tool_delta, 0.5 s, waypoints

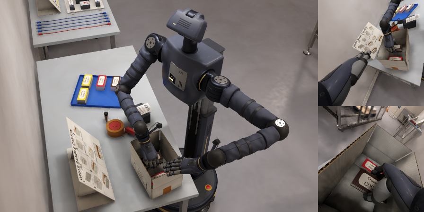R -2 1553 1117, 3 98 17, 46 14 -88, 49, tips 15 14 125, 20 78 126, 4 78 125, -12 78 121, -27 76 109. L 155 1307 863, 0 100 0, 94 0 -34, 30, tips 55 -104 74, 27 -144 97, 4 -153 102, -17 -144 98, -40 -122 85. Base. Camera 1648, 1 71 70, 100 -2 0

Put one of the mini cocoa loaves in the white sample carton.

R495519550500500500485t500515498i500491499m500495499r499499500l500500500 L500500500t501499500i500500500m500500500l500500500 B500500500
